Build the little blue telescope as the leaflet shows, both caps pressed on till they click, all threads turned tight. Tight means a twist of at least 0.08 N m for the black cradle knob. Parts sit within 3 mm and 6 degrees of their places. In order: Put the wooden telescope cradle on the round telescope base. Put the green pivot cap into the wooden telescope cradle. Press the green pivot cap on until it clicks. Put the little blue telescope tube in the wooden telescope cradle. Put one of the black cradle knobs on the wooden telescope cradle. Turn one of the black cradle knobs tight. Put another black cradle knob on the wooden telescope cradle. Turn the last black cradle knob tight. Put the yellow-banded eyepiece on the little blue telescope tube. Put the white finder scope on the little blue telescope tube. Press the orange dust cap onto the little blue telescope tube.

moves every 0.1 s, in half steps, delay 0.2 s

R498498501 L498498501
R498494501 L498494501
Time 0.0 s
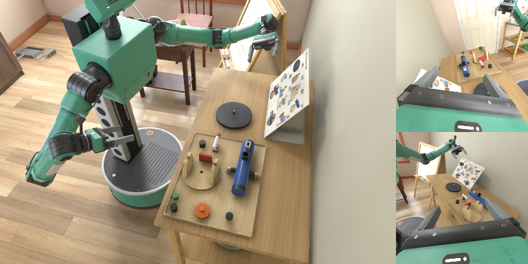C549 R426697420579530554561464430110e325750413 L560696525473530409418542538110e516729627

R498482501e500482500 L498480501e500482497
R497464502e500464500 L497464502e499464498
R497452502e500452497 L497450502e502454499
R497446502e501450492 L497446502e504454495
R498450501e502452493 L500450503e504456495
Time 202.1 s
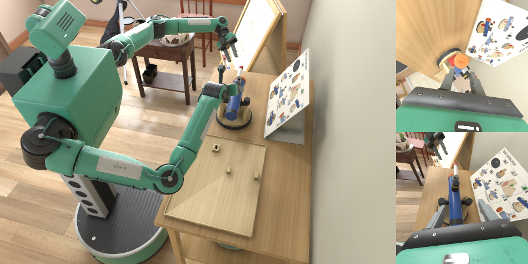C549 R527715495539558572591466478080e463711378 L535734582528547417569430483038e432693597

hold
hold
hold
hold
hold
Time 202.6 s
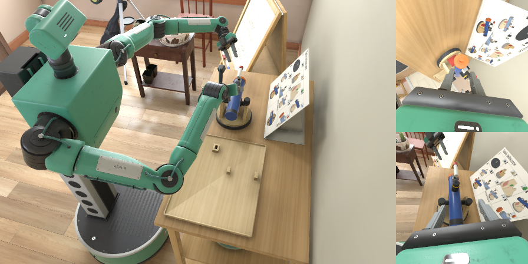C549 R527715495539558572591466478080e463711378 L535734582528547417569430483038e432693597

done
